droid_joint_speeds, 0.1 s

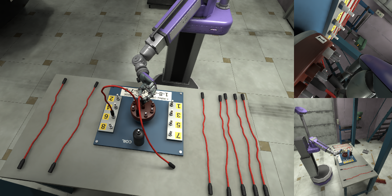R joints 38 64 54 -77 61 -27, 652 -243 148, 96 -28 -4, 28 96 0, 8, tips 15 34 123, 23 58 122, 2 54 123, -8 29 64, -17 31 56. Torso joints 715. Base. Camera 1114 -183 823, -57 -5 -82, -12 99 2

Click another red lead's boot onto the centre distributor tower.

[0.00, -0.05, 0.011, 0.03, 0.02, -0.06, 1.00, 0.000, 0.000, 0.000, 0.000, 0.000, 0.000, 0.000, 0.000, 0.000, 0.000, 0.000, 0.000, 0.000, 0.000, 0.000, 0.000, 0.000, 0.000, 0.00]
